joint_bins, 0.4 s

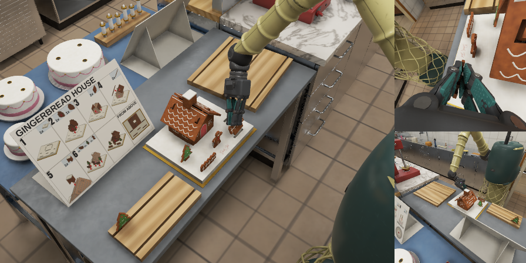R joints 134 -2 8 102 35 -61 71, 651 -18 81, -41 50 -76, 90 13 -40, 7. Torso joints 602. Camera 65 692 1082, 48 -44 -76, -68 -73 -1

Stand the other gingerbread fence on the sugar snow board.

127 128 128 129 128 130 127 18 128
